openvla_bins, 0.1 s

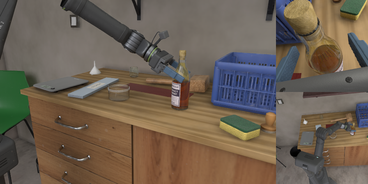R 162 -59 821, 80 58 -17, -39 28 -88, 91. Camera 320, 0 -95 -30

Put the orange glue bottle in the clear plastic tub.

128 135 130 128 128 128 197
